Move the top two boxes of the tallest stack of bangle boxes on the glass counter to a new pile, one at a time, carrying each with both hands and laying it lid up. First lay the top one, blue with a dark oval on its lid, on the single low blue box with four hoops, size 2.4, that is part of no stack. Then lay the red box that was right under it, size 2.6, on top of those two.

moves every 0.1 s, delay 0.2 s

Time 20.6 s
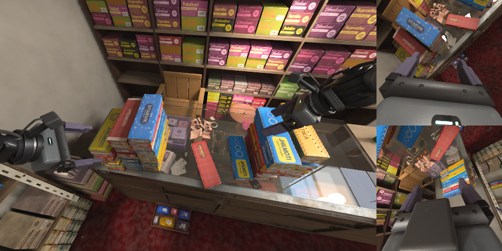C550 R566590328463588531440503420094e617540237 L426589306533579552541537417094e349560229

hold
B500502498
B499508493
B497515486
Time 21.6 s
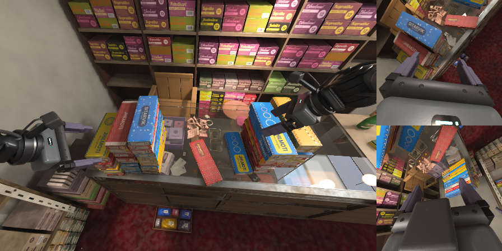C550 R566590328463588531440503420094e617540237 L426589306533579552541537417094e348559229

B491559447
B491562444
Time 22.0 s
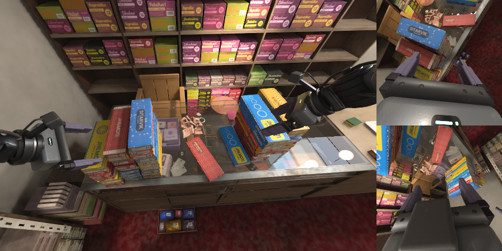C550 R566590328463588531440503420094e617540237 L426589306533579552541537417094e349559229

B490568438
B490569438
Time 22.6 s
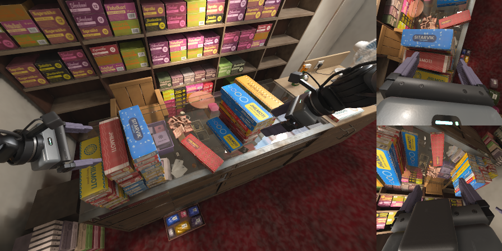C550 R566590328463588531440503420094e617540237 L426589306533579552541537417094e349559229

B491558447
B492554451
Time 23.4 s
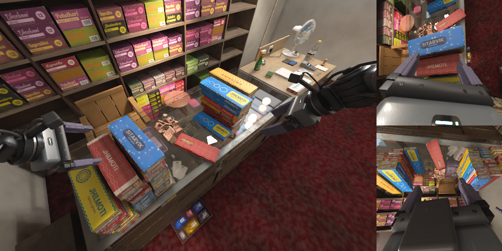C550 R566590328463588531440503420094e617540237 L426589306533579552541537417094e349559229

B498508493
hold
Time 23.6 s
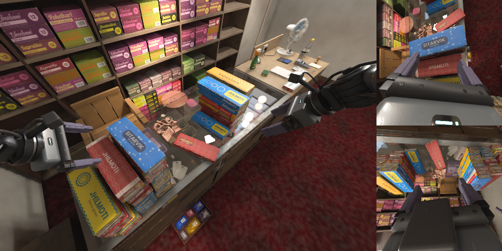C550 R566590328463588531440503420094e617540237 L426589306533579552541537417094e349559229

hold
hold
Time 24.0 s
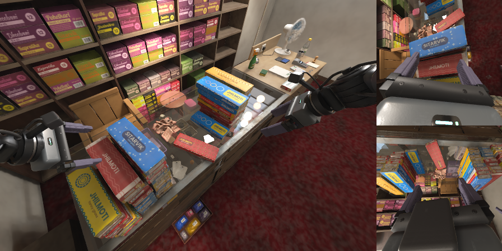C550 R566590328463588531440503420094e617540237 L426589306533579552541537417094e349560229

R498500500500499500500 L501499502499500499500
R495500500501498499500 L502498504499501496500
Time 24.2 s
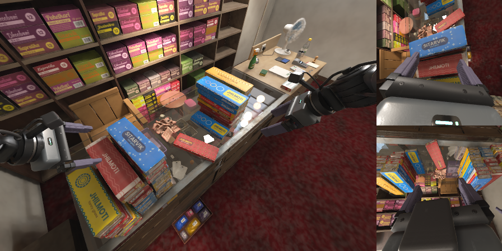C550 R566590328463588531440503420094e617540237 L426589306533579552541537417094e349560229

R488500500501496498500 L505494510497501490500
R481500500502493496500 L510491517494502484500
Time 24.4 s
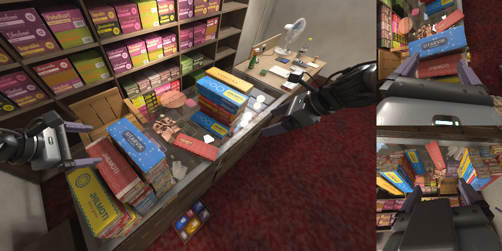C550 R565590328463588531441504419094e616540237 L427589307535579551542535416094e349561230

R473499499503489495500 L508489523492504479500e501515508
R469500499503488495500 L509487527492505474500e502522511
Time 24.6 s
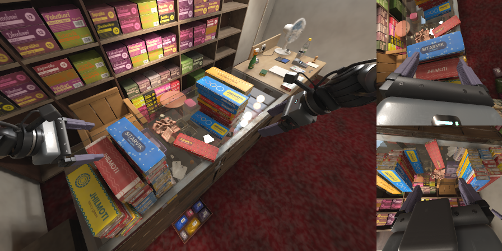C550 R561590328464588530445506416094e615539239 L429587310545576547544526414094e349562231

R468499499504487495500 L507487528492505472500e502522510
R466500498504487494500 L502489528493504472500e503525511
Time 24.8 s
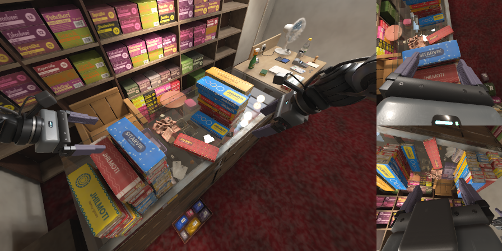C550 R554590327465589529454510412094e612537241 L431584316561569540545512411094e349567233

R466500498504487494500 L500492529493504472500e506529515
R466500498504487495500 L497495530494505473500
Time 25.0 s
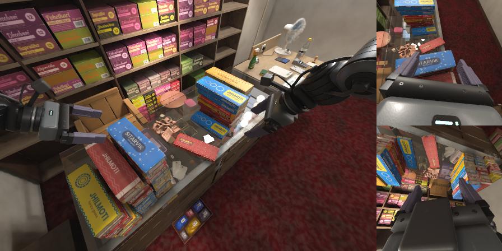C550 R547590327466590528464515408094e608536244 L431582322576556533542497409094e350572235

R467501497504487495500 L495497530494505475500
R466500497504487495500 L493500530494505477500
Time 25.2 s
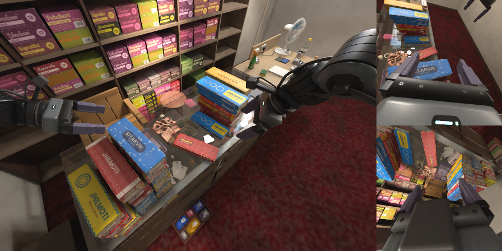C550 R539590327467590528474519405094e605534247 L431581329587540528537484408094e352579239

R466500497504488496500 L493503531495504479500
R466500497505488496500 L493506532495504481500
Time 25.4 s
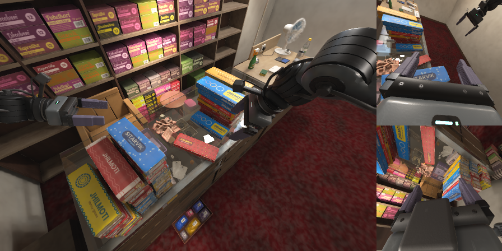C550 R532590326468591527484523404094e600533249 L429580335594525522529473408094e355585246

R466500496505487495500 L494508531495503485500
R465500496505487496500 L495509530495503488500
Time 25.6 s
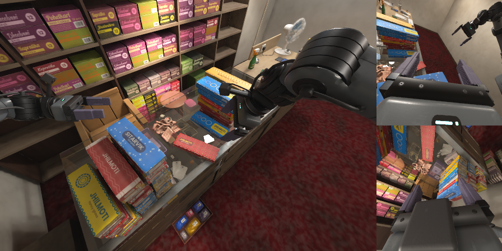C550 R524590325468591528494527404094e596532252 L427582342598511518521466409094e360589252

R465500495505487496500 L496510528495502492500
R466501495504488496500 L497510525495501496500
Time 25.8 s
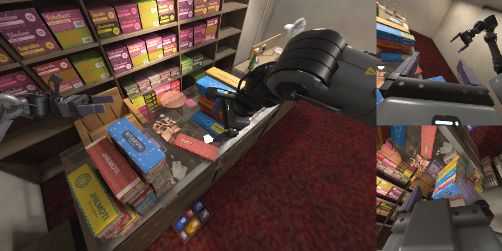C550 R516590324469591528505531405094e592530254 L426584349599503515515460410094e364588259

R466500495505488496500 L496510521495501501500
R466500494505488496500 L496509518495501505500
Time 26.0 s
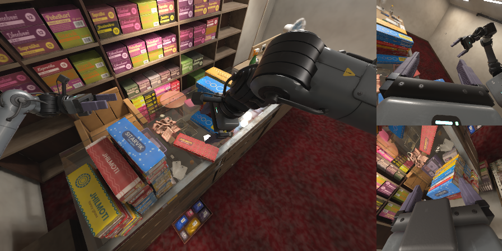C550 R508590323469591528515534407094e587529256 L426586354599500514513456411094e368585266

R465500494505488497500 L495508515494500509500
R465501494505488497500 L494507511494500513500
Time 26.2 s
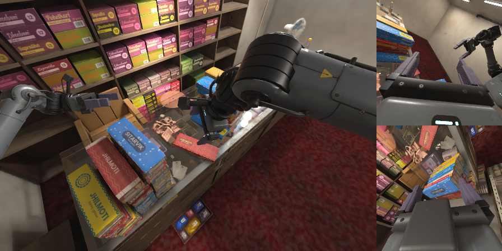C550 R501590322470591529525537410094e582527257 L425588359599503513513453412094e372578271

R465500493505488497500e476492503 L493506507494500517500
R465500492505488497500 L491505504493500520500
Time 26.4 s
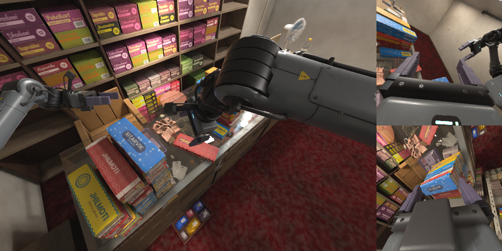C550 R493590321469591529534539415094e576527259 L424589361598513513517451415094e374571274

R466500492505488497500 L490505501493500523500
R465500492506488497500 L488504498494500526500
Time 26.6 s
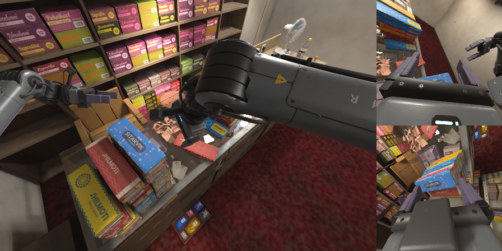C550 R485590319469590530543541420094e571525259 L422590362595528511525450417094e377562276

R465500491506488497500 L486504495495499528500
R466500491505489498500 L484504493495498529500
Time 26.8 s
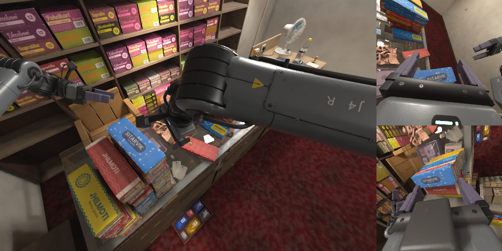C550 R477590317468590531551544426094e565524260 L419591362588546510534452419094e380553277

R471500492504491498500 L484504493496498526500
R477500493504492499500 L486502493497499521500
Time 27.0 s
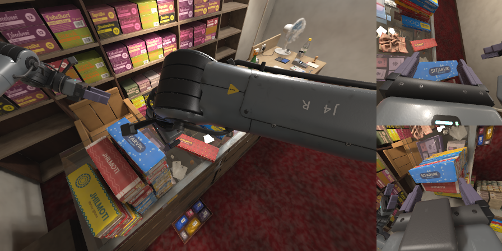C550 R470590315467589531558545433094e559523260 L416591360576564509545458421094e382545276

R485499496502495500500 L491502494498500514500
R493500498501498500500 L496501497499500507500
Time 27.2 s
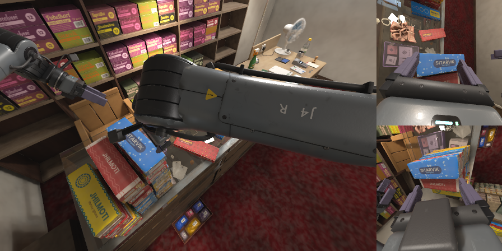C550 R465590314467589532562546437094e557523260 L413592359567574509551463423094e384542276

L499501499500500503500
hold
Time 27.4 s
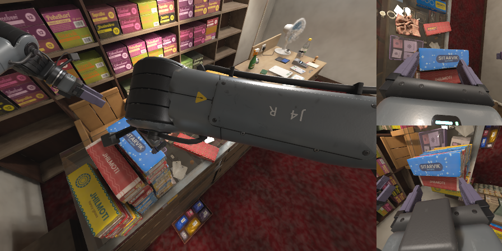C550 R462590313466588532564547439094e554522260 L411592358560580508555467423094e386538276

L500500500
hold
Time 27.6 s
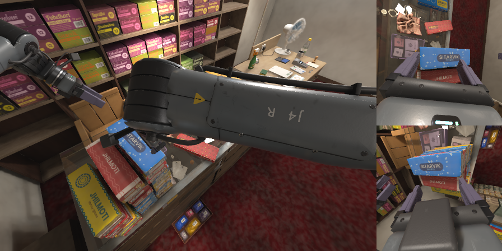C550 R462590313466588532564547439094e554522260 L411592358559580509555468423094e386538275

L500501500
R500504500e499504499 L500505500e500503499
R500512500e499511499 L500512500e500510499
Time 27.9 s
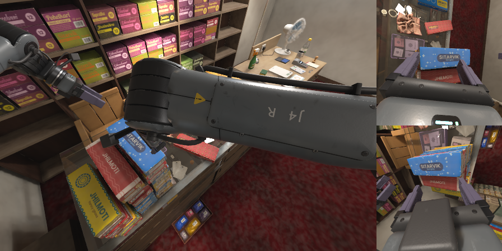C550 R462590313466588532564547439094e554522260 L411592358559580508555468423094e386538275

R500519500e499518500 L501519499e500517499
R500524500e499522501 L501524500e498522499
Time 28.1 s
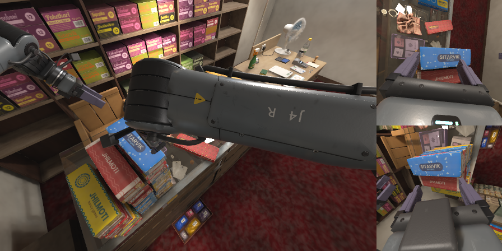C550 R462590313466588532564547439094e554522260 L411592358559580508555468423094e386537275

R500527500e500524502 L500527500e498524500
R500523500e500522501 L499523500e499522500
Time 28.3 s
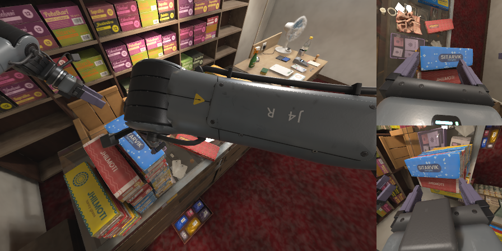C550 R462591313466588532564547439094e554522260 L411593358559580508555468423094e385538275

R500519500e500520500 L500519500e500519500
R500518500e500519500 L500518500e501518500
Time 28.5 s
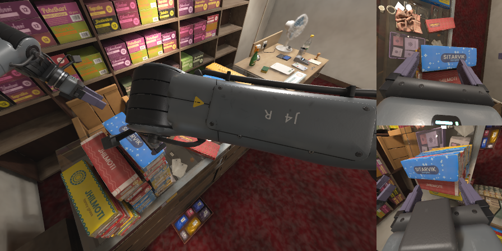C550 R462592313466588532564547439094e554523261 L411594358559580508555468423094e385538275

R500519500e499519500 L500519500e500519500
R500518500e499519499 L500518500e501518500
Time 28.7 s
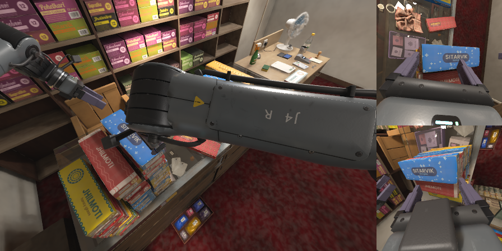C550 R462592313466588532564547439094e554523261 L411594358559580508555468423094e385538275

R500512500e499516498 L500513500e504515500
hold
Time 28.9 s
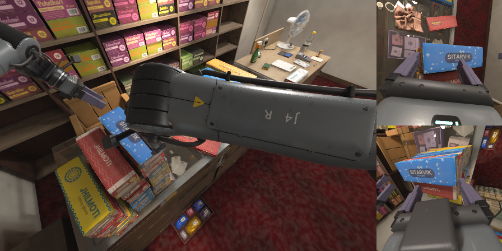C550 R462592313466588532564547439094e554523261 L411593358559580508555468423094e385538275

hold
hold
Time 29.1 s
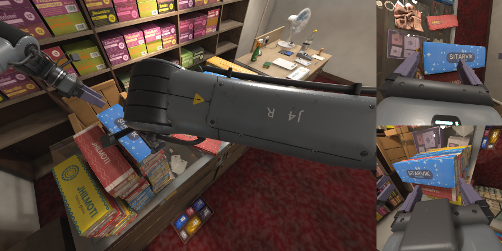C550 R462590313466588532564547439094e554522260 L411592358559580508555468423094e386537275

R500502500
hold
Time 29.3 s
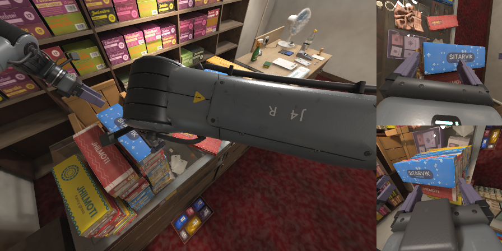C550 R462590313466588532564547439094e554522260 L411592358559580508555468423094e386537275

R500501500
R500503500 L500503500
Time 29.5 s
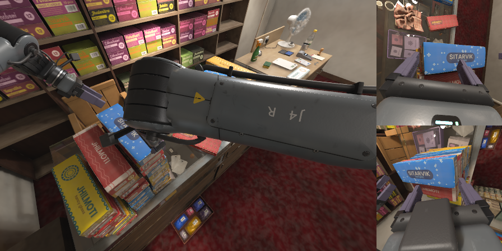C550 R462590313466588532564547439094e554522260 L411592358559580508555468423094e385537275

R500508500 L500508500
R499517501 L500517500
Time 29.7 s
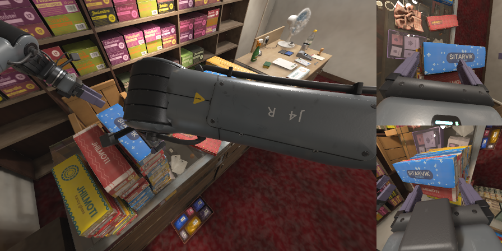C550 R462591313466588532564547439094e554522260 L411592358559580508555468423094e385537275

R499524501 L500524500
R498527501 L500527500
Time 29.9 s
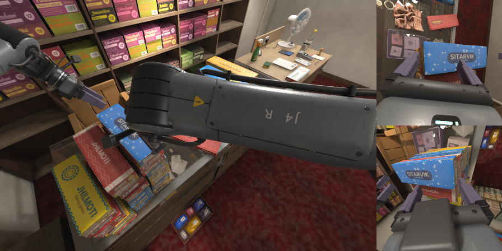C550 R462594314466588532564547439094e554524261 L411596358559580508555468423094e384539275

R498525502 L501525499
R497517503 L503517497
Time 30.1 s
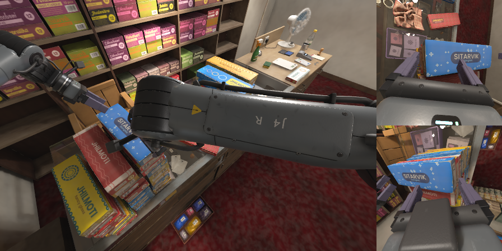C550 R462600314466588532564547439094e554527263 L411602358559580508555468423094e382543275

R495509505 L505509495
R493504507 L508504493
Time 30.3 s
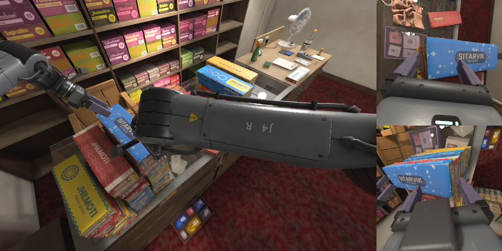C550 R461604314466588532564547439094e553529264 L412606358559580508555468423094e379545274

R492501508 L508501492
R494500506 L506499494
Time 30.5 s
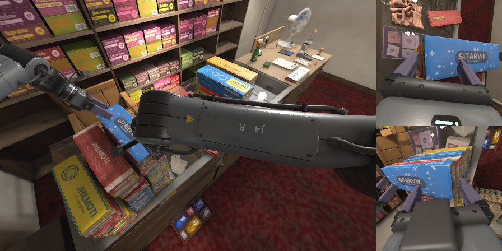C550 R460605316466588532564547439094e551530265 L414607356559580508555468423094e377546272

R496500504 L504499497
hold
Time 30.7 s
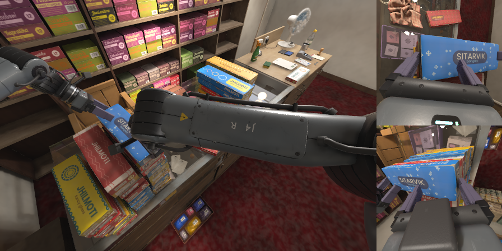C550 R459605317466588532564547439094e550530265 L414607355559580509555468423094e376546271

hold
hold
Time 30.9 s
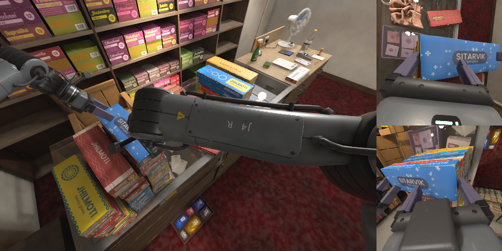C550 R458605317467589531565546439094e548530265 L415607355558581510556469423094e375546271

R498497502 L503498498
R498494502 L503495498
R498488502 L503489498
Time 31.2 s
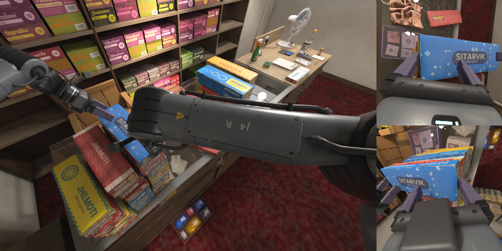C550 R458605317467589531565546439094e548530265 L415607355558581510556469423094e375546270

R498482503 L503483499499502499500
R499479504501502501500 L507480503499503499500
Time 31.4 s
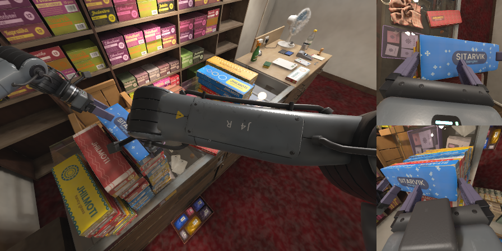C550 R458604317467589531565546439094e548529264 L415606355558581510556469423094e375545270

R501480505501504501500 L511481506499504499500
R503485505502505501500 L515487509499506499500
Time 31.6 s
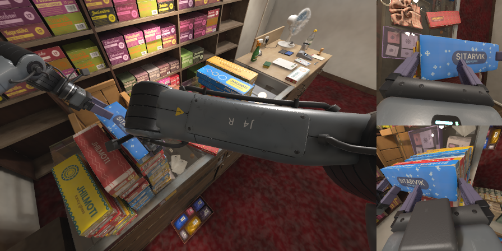C550 R458600317467589531564546439094e548527263 L415602355558581509555468423094e378543272

R504491506502505501500 L516493509499507499500
R503495505501504501500 L513497507499505499500
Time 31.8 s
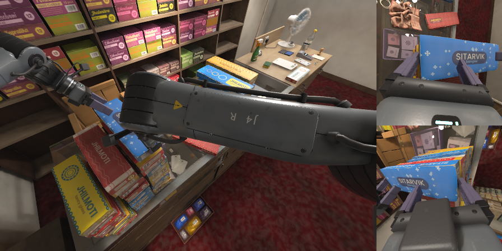C550 R459597318468589532562545436094e548526262 L417598357559581507553468421094e383540275

R500497504 L508498503499503499500
R498498502501501502500 L505499500
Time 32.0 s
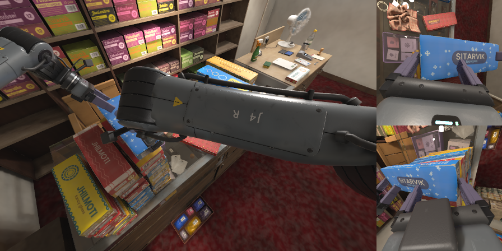C550 R461596319470589534560545434094e548525262 L420597359559581505549468419094e388539278

hold
hold
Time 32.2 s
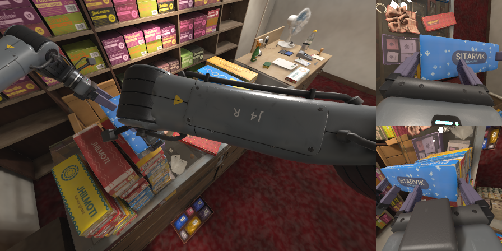C550 R461596319470589534560545434094e548525262 L421597360559581504549468419094e390539279

hold
B501499500
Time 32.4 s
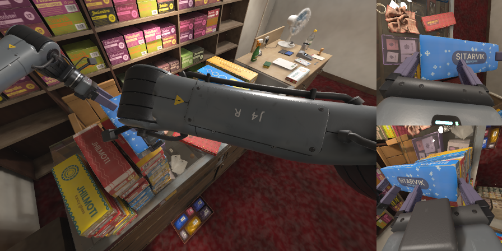C550 R461596319470589534559545433094e548525262 L421597360559581504549468419094e390539279

B503497500
R499498503 B509493500
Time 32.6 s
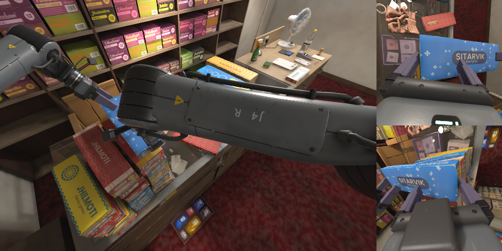C550 R461596319470589534559545433094e548525262 L421597360559581504549468419094e390539279

B515488500
B522482500
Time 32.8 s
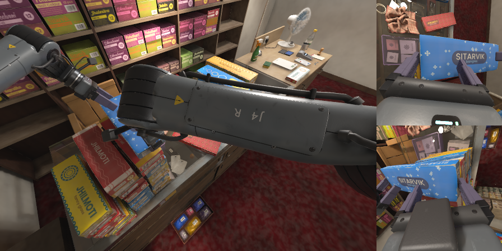C550 R461596319470589534559545433094e549525262 L421597360559581504549468419094e390539279

B528477499
B533473499
